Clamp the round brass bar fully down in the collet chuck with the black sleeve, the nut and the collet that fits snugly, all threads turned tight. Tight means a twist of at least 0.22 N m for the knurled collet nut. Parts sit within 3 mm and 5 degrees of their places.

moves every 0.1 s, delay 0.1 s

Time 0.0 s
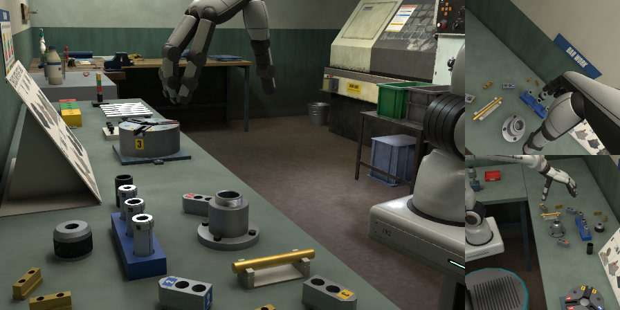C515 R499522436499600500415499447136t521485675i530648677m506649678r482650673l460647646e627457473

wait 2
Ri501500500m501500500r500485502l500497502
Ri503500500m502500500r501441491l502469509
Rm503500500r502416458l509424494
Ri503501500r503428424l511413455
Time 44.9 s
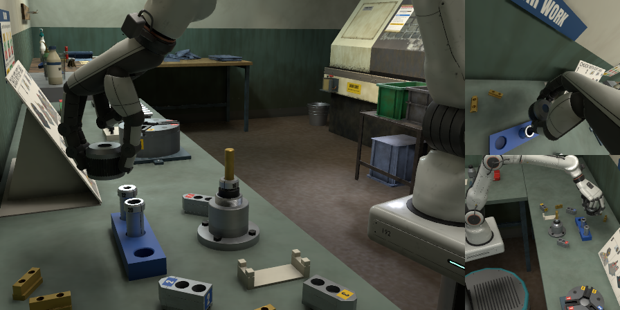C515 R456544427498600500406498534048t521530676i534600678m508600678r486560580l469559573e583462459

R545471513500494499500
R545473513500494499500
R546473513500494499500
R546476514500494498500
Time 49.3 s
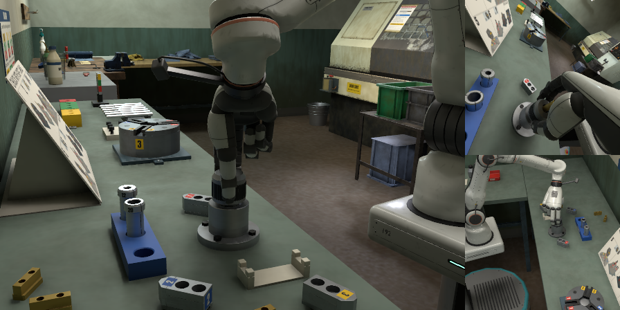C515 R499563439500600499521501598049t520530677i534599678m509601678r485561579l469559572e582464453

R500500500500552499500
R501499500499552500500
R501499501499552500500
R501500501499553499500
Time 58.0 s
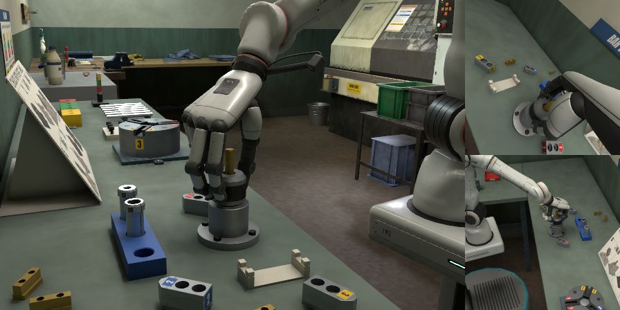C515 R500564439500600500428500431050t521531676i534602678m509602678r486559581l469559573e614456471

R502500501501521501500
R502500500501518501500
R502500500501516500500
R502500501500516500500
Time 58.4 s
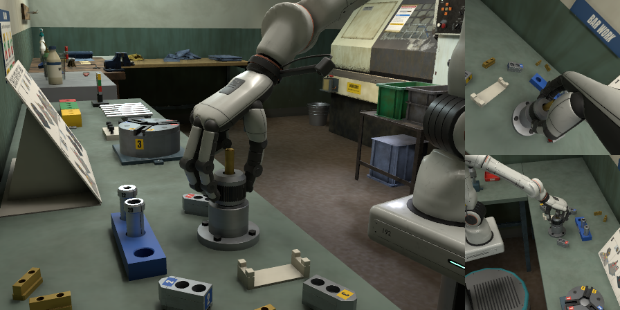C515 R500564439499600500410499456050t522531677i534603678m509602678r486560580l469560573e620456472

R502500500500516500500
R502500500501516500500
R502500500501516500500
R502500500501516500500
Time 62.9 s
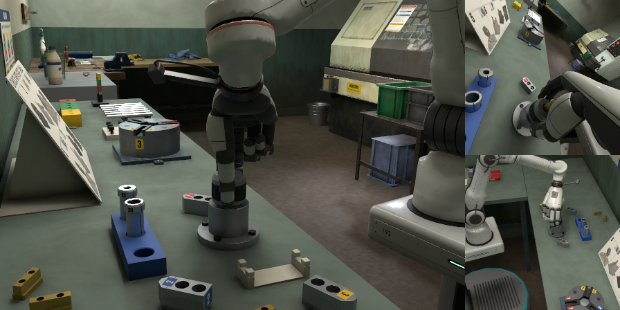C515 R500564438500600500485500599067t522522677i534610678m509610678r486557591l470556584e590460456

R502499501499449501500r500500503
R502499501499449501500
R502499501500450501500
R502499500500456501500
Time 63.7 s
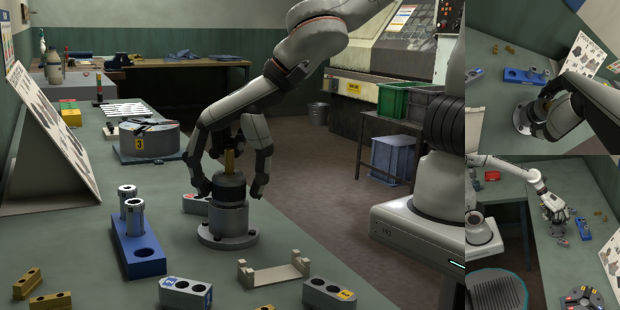C515 R500564439500600501401500515067t522522677i534610678m509610678r486557594l470556584e620456474

R500499500499483501500
R500499500499484501500
R500499501499484501500
R500499501499484500500
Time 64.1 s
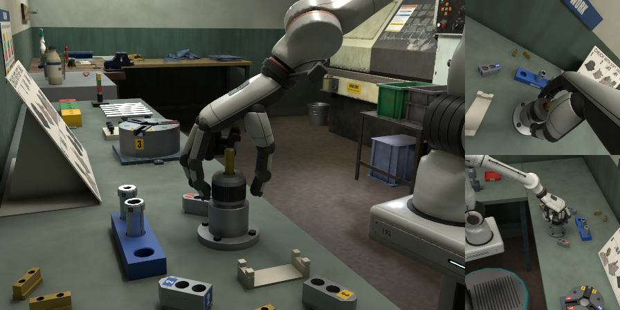C515 R500564439499600501401499489067t522522677i534610678m509610678r486557594l470556584e622456474

R500499501499484500500
R500499501499484500500
R500500501499485500500
R500500500499485500500
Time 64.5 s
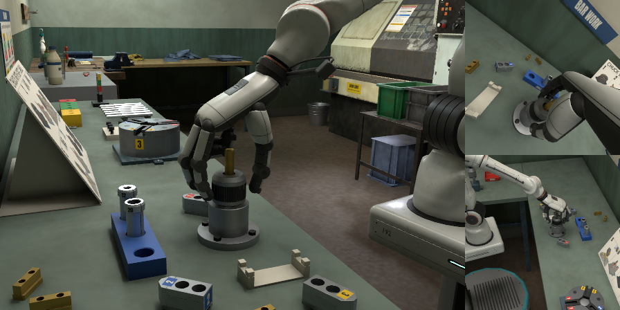C515 R500564439499600501406499466067t522522677i534610678m509610678r486557594l470556584e621456473

R500499500500485500500
R500499501500484500500
R500500501499482500500
R500500501499479500500
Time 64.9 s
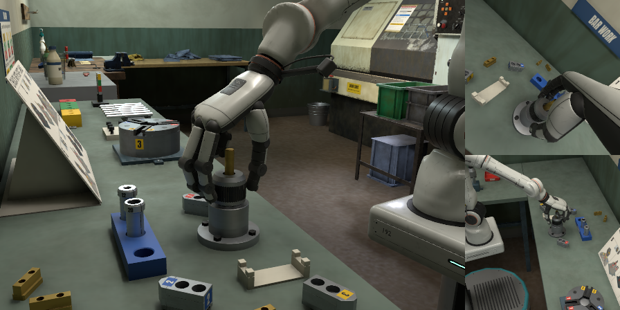C515 R500564439499600501417499444067t522522677i534610678m509610678r486557594l470556584e618456472

R500500500499476500500
R499500500500475500500
R500500501500472499500
R500500501500464499500
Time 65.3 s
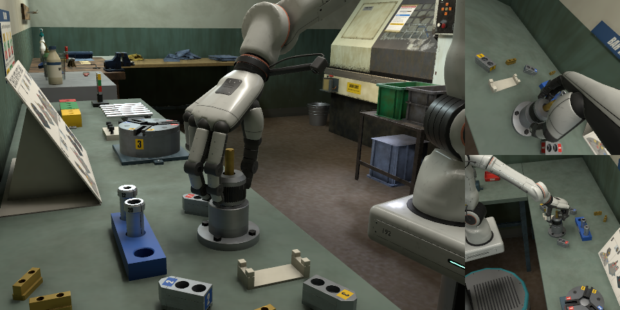C515 R500564439498600501445500417067t522522677i534610678m509610678r486557594l470556584e608456471

R500500501500458499500
R500501501500454499500
R500501501500451498500
R500501501501450498500
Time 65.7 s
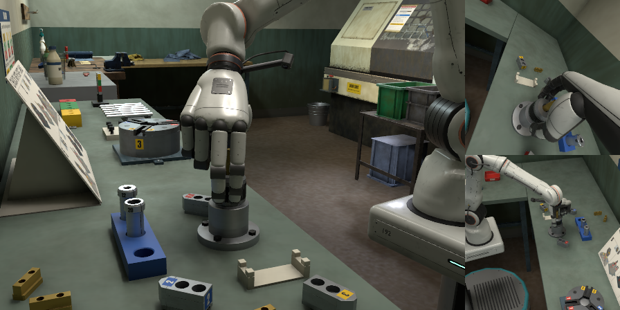C515 R500564439497600500511500401067t522522677i534610678m509610678r486557594l470556584e588460471

R500501500501454498500
R500501500501473498500
hold
hold
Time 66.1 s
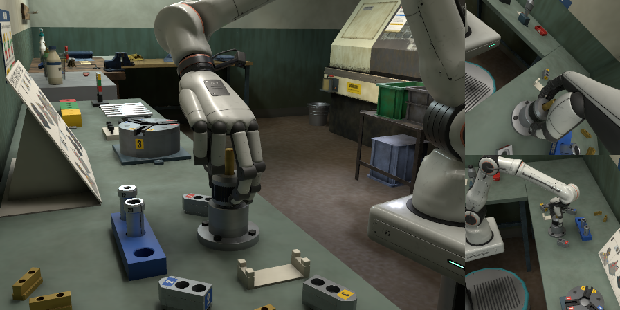C515 R499564439498600500551501414067t522522677i534610678m509610678r486557594l470556584e576464469

hold
R501499501500500499500t500504500i500496500m500496500
Rt500505500i500494500m500495500
Rt500505500i500494500m500494500
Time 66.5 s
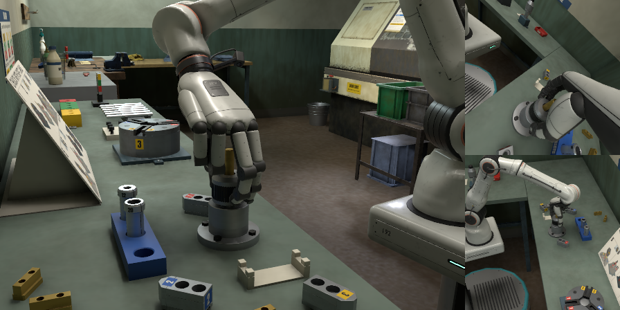C515 R500564439499600500551500414061t522525677i534607678m509607678r486557594l470556584e575465469

Rt500505500i500494500m500494500
Ri500494500m500494500
Rt499504500i499498500m500500499
Rt500501499i499498499m500498499
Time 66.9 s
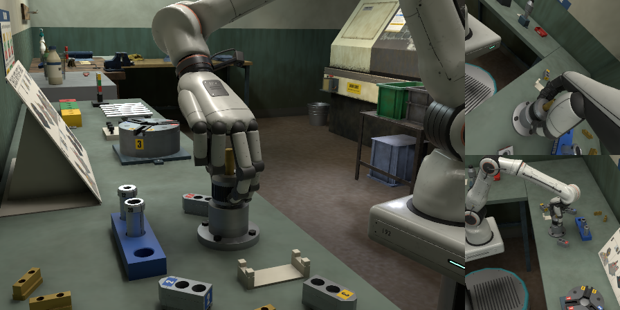C515 R500564439499600500551500414053t522529677i534603679m509604678r486557594l470556584e575465469

Rt500508499i499495499m500495499r500500498l500500498
Rt501514497i499491498m500491498r500500496l500500496
Rt501518497i499489498m499489497r500500496l501500496
R501499501500505500500r500500496l501501496
R501499501501523500500t501518497i499489498m500489497r500500496l501501496
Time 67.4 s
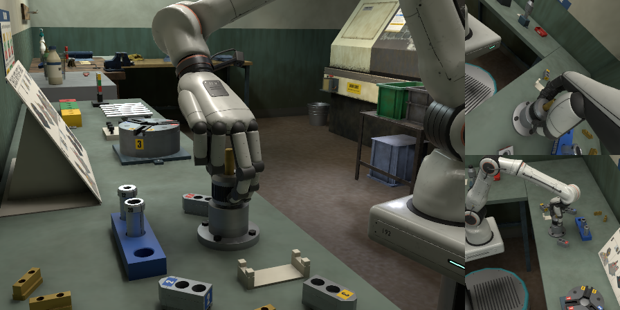C515 R500564439499600500549500413050t521531676i534601678m509602678r486557590l470556580e576464470

R501499501501541500500r500500496
R502499501500549501500r500501496l500501497
R502499502499551501500r500501496l500501497
R502499502500548502500
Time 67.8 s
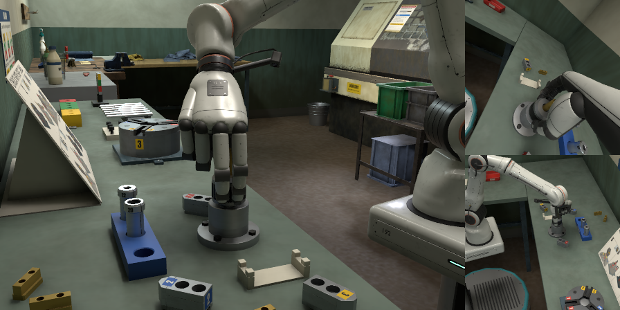C515 R500564439501600500483500401050t520531676i534601678m509602678r486558585l470558576e594458471

R502499501500544502500t503518496r499501496l500501497
R502499501500538502500
R502499501500530502500
R502499501501526501500i498489498r500502498l500501499
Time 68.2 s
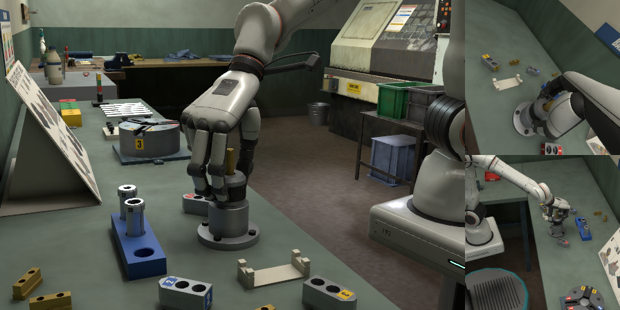C515 R500564439500600499433499426050t521531676i534602678m509602678r486558581l469559573e611456471

R502500501501525501500
R502500501501522501500
R502499501501518501500
R501500501501516500500
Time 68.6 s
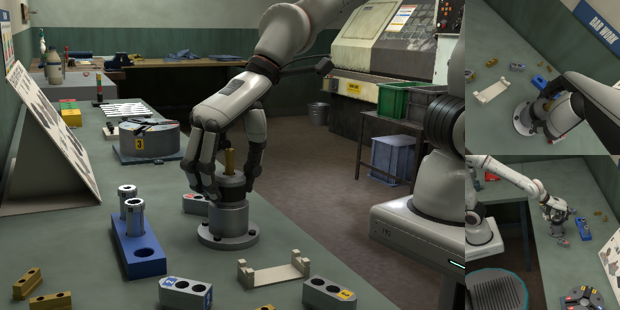C515 R500564439499600500412499452050t522531676i534602678m509602678r486560580l469560572e619456472

R501500501501516500500
R502500501501515500500
R502500501501515500500
R502500501500516500500
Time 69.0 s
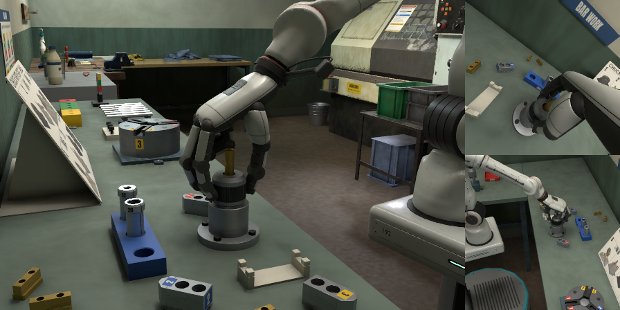C515 R500564439499600500403499474050t522531676i534602678m509602678r486560580l469560572e622456473

R502500500500516500500
R502500500501516500500
R501500501501516499500
R501500501501516499500
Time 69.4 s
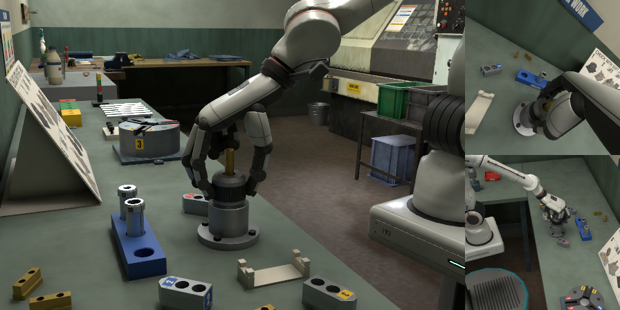C515 R500564439499600499400499498050t522531676i534602678m509602678r486560580l469560572e622456474

R502500500501517500500
R502500500501518500500
R501500500501525499500
R501499501500533499500
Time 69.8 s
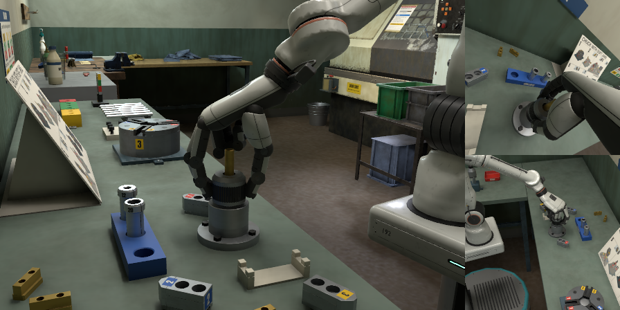C515 R500564438499600499404499527050t522531676i534602678m509602678r486560580l469560572e619456473

R501499500501539500500
R501500500501544499500
R500499500501548499500
R500499500501550499500
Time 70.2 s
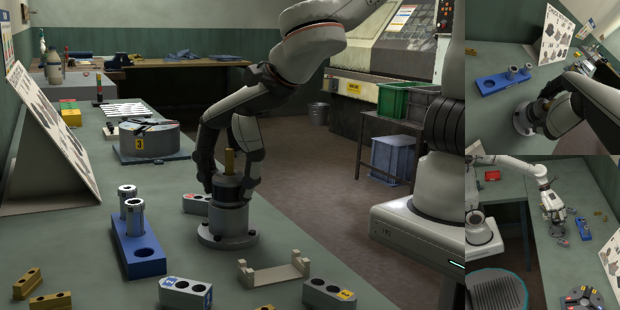C515 R500564438498600499440499580050t523530676i534601678m509601678r486560580l469560572e604457465

R500499500500551499500
R500499500500550499500
R500499500500551498500
R500499500499550498500
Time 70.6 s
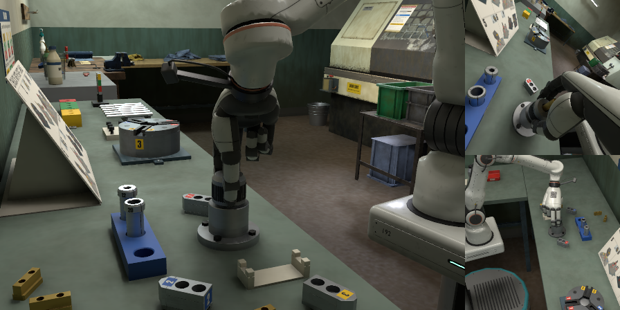C515 R500564438498600500514500599050t522530676i534601678m509601678r486560580l469560572e584463453

R500499501499550499500
R500499501499550499500
R499499501499551499500
R500499501499550499500
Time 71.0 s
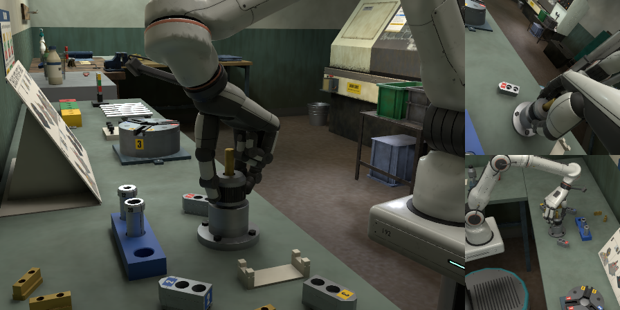C515 R500564438499600501579501562050t522530676i534601678m509601678r486560580l469560572e569471452

R500499501499550500500
R500499501498550500500
R500499502498544500500
R500499502498525500500
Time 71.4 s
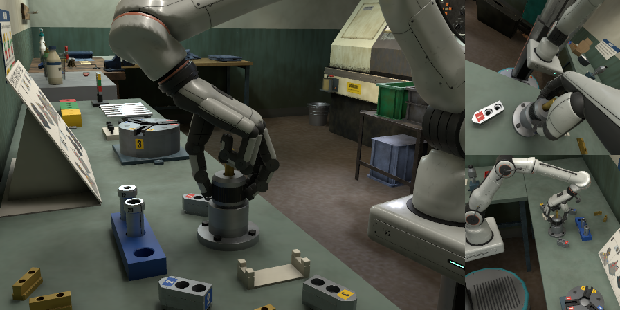C515 R500564439500600502600500493050t521530676i534601678m509601678r486560580l469560572e563473458

hold
hold
R500499501499500501500
hold
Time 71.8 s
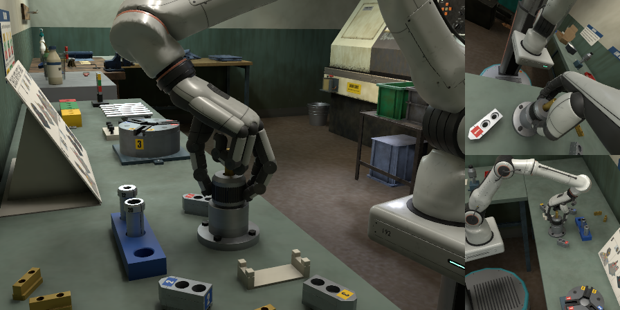C515 R500564439499600500599501487050t521530676i534601678m509601678r486560580l469560572e563473460

Rt502512498i499493498m500494498
R500498501t501503500i500498500m500498500
Rt500499500i500501500m500501500
Rt500498500i500501500m500501500
R501500501500493500500t500498500i500502500m500502500
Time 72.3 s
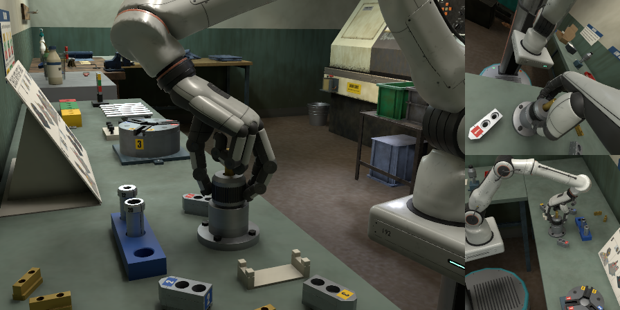C515 R500564439499600500599501487053t521529676i534603678m509604679r486560580l469560572e563473460

R501500500500474500500t500498500i500502500m500502500
R501500499500457500500t500494500i499508500m500507500r500499502l500499502
R501499499500450500500i499507500m500506499r500496505l501497507
R502499500501449500500t500496500r500498508l500498505
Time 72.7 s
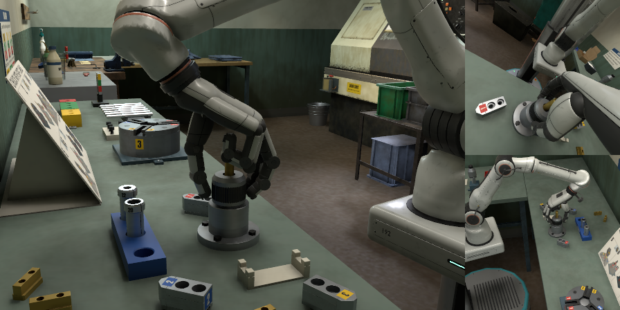C515 R499564439499600499592501540065t521524676i534610678m509610678r486558582l469558575e565472454

R502499500501449500500i500501499r500499506l501498507
R501499499501449500500r500500504l501499506
R501499500501450501500i500499500r500500503
R502499500501449501500r500500503
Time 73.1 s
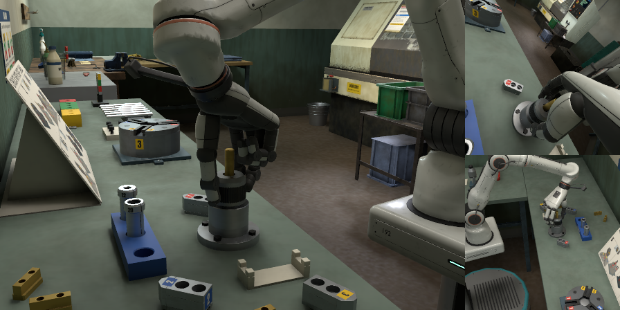C515 R500564438499600499538501592067t521522676i534610678m509611678r486557589l470556583e578466452

R502498500501449501500r500500503l500500502
R502498500501449501500m500499500r500500503
R502499501500449500500r500500503
R502499501500449500500
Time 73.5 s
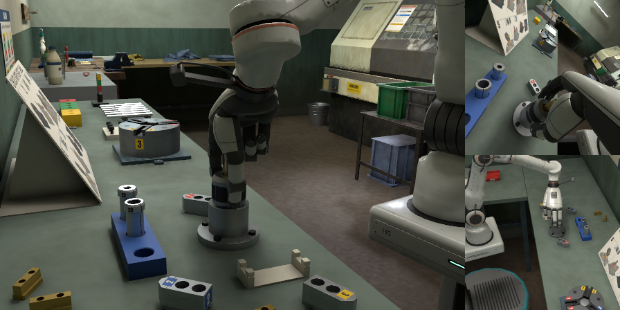C515 R500564438500600500463500593067t521522676i533610678m509610678r486557593l469556585e596458460

R502499501499449501500
R502499500499451501500
R502499501499457501500
R501499501499463501500
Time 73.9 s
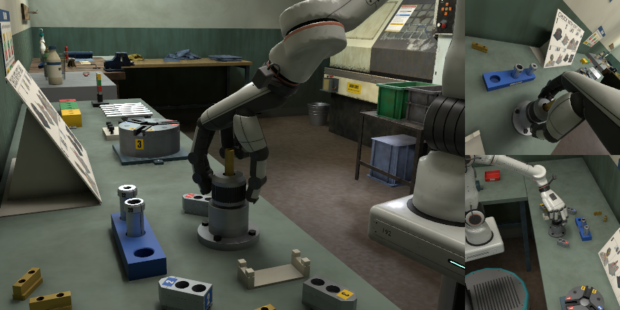C515 R500564438501600500411500546066t521522676i533610678m509610678r486557594l469556585e614456471

R501499501499467501500
R501498501499476502500
R501498501499482501500
R500499500499484500500
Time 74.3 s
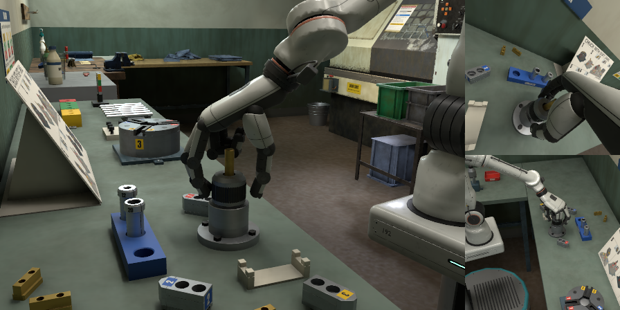C515 R500564439500600501400500507066t521522676i533610678m509610678r486557594l469556585e621456474

R500500500499484501500
R500500501499484501500
R500499501499484500500
R500499501499485500500
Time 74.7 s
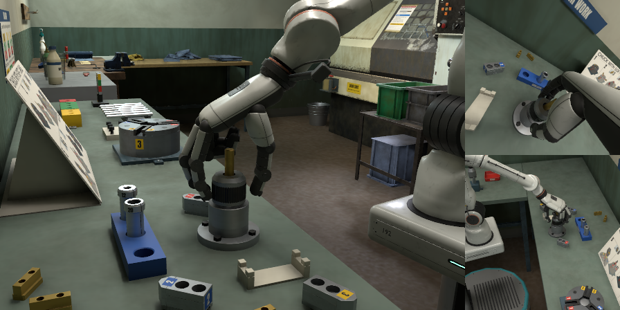C515 R500564439499600501402500482066t521522676i533610678m509610678r486557594l469556585e622456473

R500499501499485500500
R500500501499485500500
R500500501499485500500
R500500501499484500500
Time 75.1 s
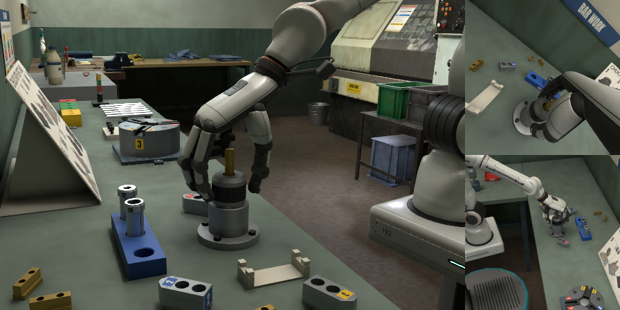C515 R500564439499600500408499461066t521522676i533610678m509610678r486557594l469556585e621456472

R500499500500484500500
R500500500500482500500
R500500500499479500500
R500499501499476500500
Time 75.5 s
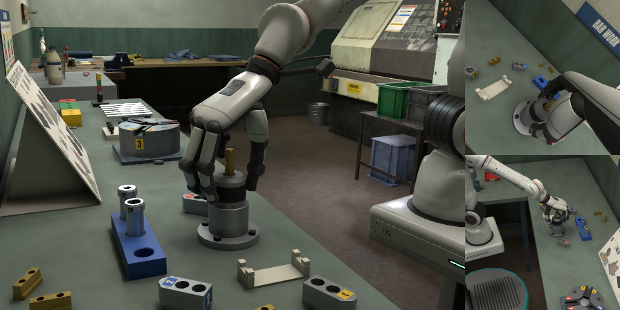C515 R500564439499600500423499437066t521522676i533610678m509610678r486557594l469556585e616456471

R500499501500475499500
R500500501500471499500
R500501501500464499500
R500501500500459499500
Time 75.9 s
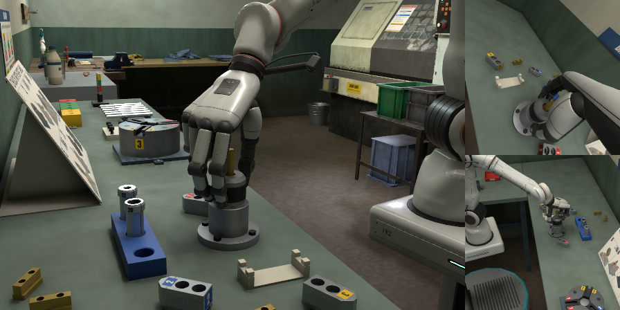C515 R500564439498600501458500409066t521522676i533610678m509610678r486557594l469556585e603456471

R500501501500454499500
R500500501500450498500
R500500501500450498500
R500501500501455498500
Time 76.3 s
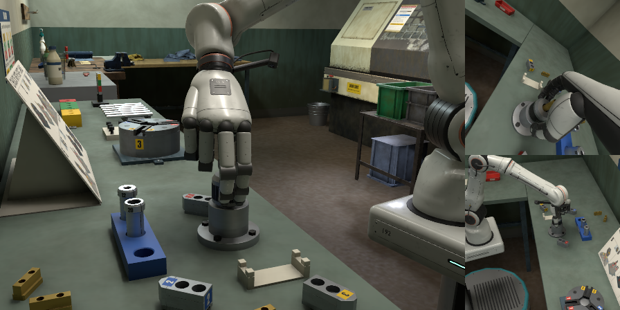C515 R500564439497600500529500404066t521522676i533610678m509610678r486557594l469556585e583462471

R500501500501472498500
hold
hold
hold
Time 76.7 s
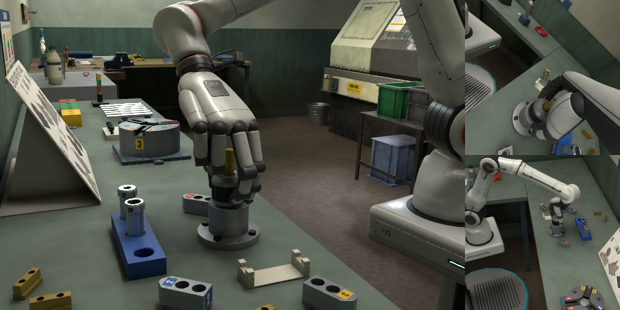C515 R500564439498600500551501414066t521522676i533610678m509610678r486557594l469556585e575465469

R501500501t501503500i500496500m500497500
Rt501505500i500495500m500495500
Ri500495500
Rt500504500i500494500m500496500
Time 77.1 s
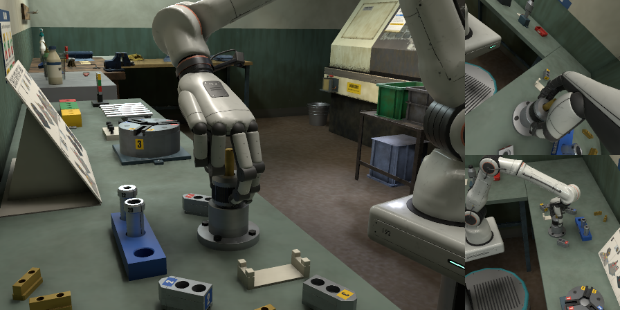C515 R500564439499600500551501414058t522526676i533605678m509606678r486557594l469556585e575465469

Rt500504500i500495500m500496500
Ri500499500m500496500
Rt500504500m500500501
Ri500496499m500498499
Rt501513498i499490498m500493498r500501497l501500497
Rt501522495i499485497m499488496r500500496
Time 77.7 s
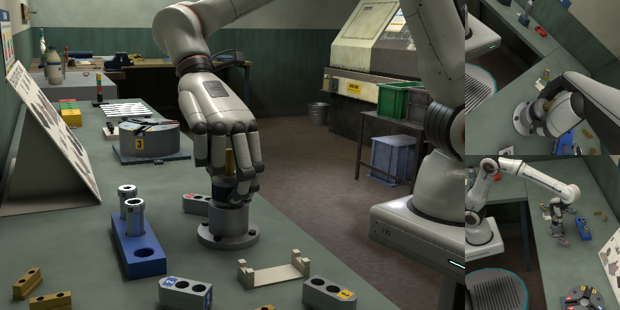C515 R500564439499600500551501414052t522530677i534603678m509603678r486557594l469556585e575465469

R501499501500505500500t502525494i498485497m499487496r500500496l501501496
R501499501500523500500t502525494i498484497m500487496r499500496l501501496
R501499501500541500500r499500496
R502499501500550500500r500500496l501501497
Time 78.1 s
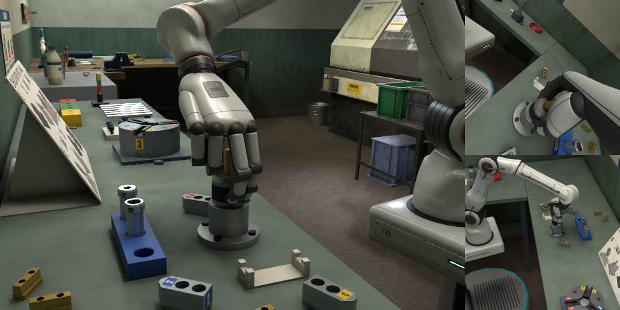C515 R500564439500600501530501405049t521532676i534602678m509602677r486557588l470557580e583461471

R502499502500551501500r500501496l500501497
R502499502500547502500
R502499501500544502500r500501496l500501497
R502499501500537502500
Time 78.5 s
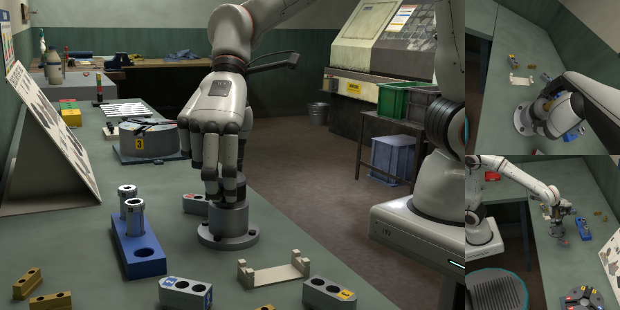C515 R500564439501600500458500409049t521532676i534601678m509602677r486558584l470558576e604456471

R502499501500530502500r500501497l500501497
R501499501501526501500
R502499501501524500500r499502498l500501498
R502499501501522501500
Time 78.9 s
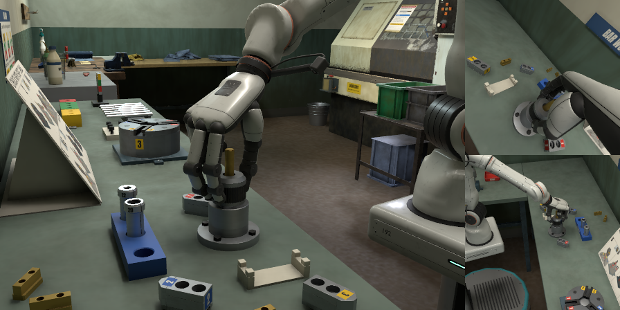C515 R500564439500600499423500437049t521532676i534601678m509602677r486559581l469559573e616456471

R502500501501519501500
R502500501501516501500
R501500501501515500500
R501500501501515500500
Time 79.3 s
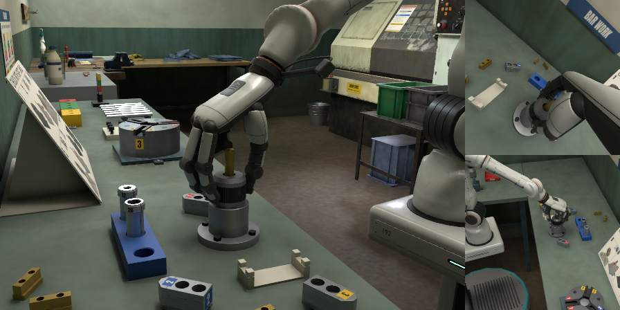C515 R500564439499600499408499460049t522532676i534602678m509602677r486560580l469560572e621456472

R502500501501516500500
R502500501501516500500
R502500501501516500500
R502500501501516500500
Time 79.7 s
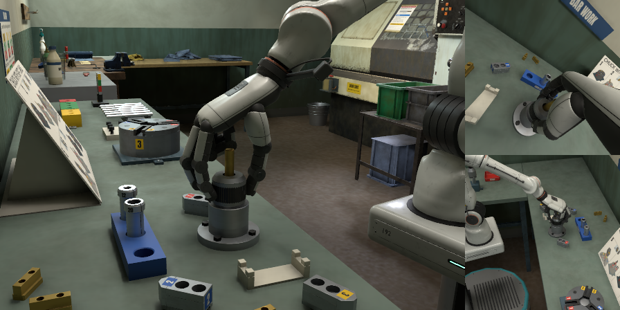C515 R500564439499600499401499483049t522532676i534602678m509602677r486560580l469560572e622456474

R501500501500516499500
R501500501500516499500
R501500501501516500500
R502500501501517500500
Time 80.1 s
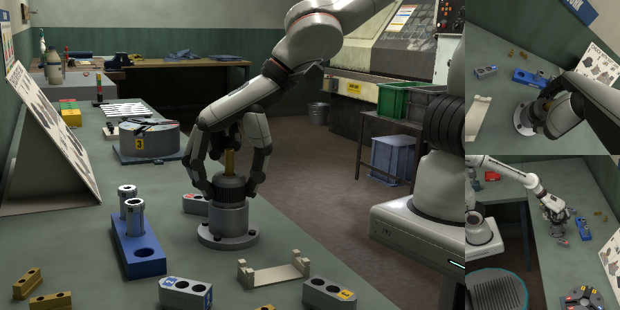C515 R500564439499600498400499507049t522532676i534602678m509602677r486560580l469560572e621456474

R501500501501524499500
R501499501501532499500
R501499500501537500500
R501500500501543500500
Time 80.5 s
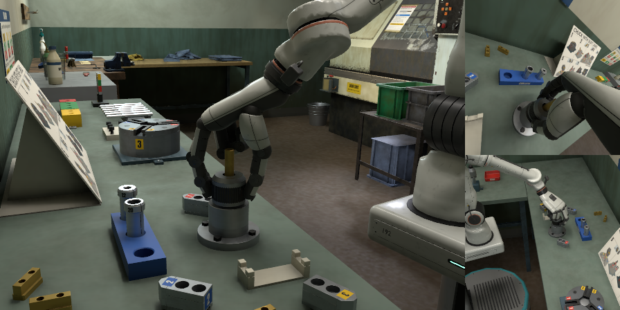C515 R500564438498600499411499546049t523531676i534602678m509602677r486560580l469560572e613456471

R500499500501548499500
R500499500500550498500
R500499501500551499500
R500499501500551499500
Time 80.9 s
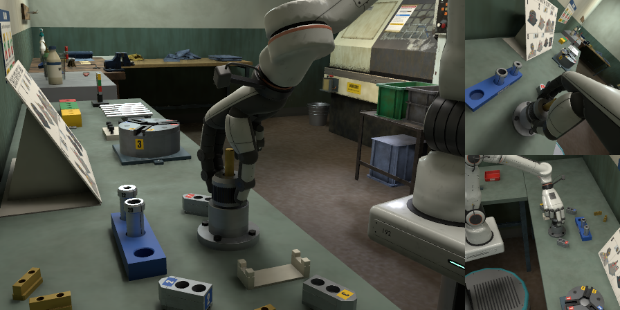C515 R500564438498600499465500594049t522531676i534601678m509601677r486560580l469560572e595459459

R500499500500550498500
R500499501500551498500
R500499501500550499500
R500499501499550499500
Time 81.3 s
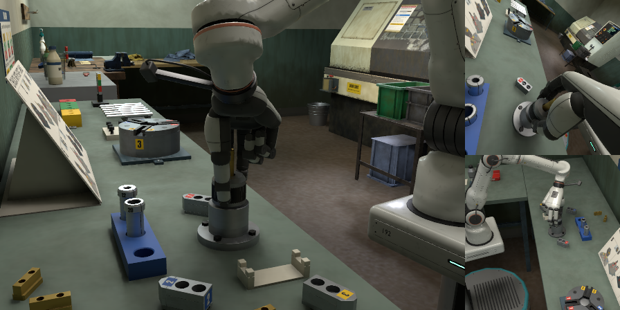C515 R500565438498600501540500592049t521531676i534601678m509601677r486560580l469560572e576467451

R500499501498551499500
R500499501499550499500
R500499501499550500500t504526494m499488497r500501499
R500499501498550500500
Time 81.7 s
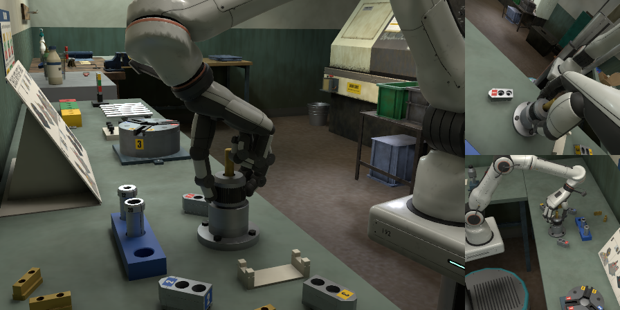C515 R500565439499600502592500539049t519531676i534600678m509602677r486560580l469560572e564473454

R501499501498546500500
R501499500498527500500t511525495
R500499500499510501500t517525495m499486496
hold
